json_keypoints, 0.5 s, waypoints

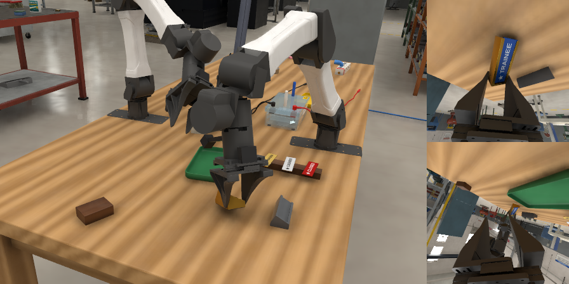R 313 -48 101, 79 26 -55, -57 65 -51, 42. L 494 140 41, 28 22 -94, -59 80 1, 36. Camera 1120 280 454, -87 -26 -41, -30 95 4
{"right": {"points": [218.4, -79.7, 167.5, 331.0, -68.0, 117.1, 295.7, -28.0, 85.6]}, "left": {"points": [460.8, 114.3, 153.2, 477.8, 162.7, 41.2, 511.1, 117.6, 40.7]}}

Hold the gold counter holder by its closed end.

{"right": {"points": [218.5, -80.0, 167.5, 331.0, -68.1, 116.9, 295.6, -28.1, 85.4]}, "left": {"points": [459.9, 115.1, 156.2, 479.9, 159.4, 44.1, 507.1, 122.5, 43.8]}}
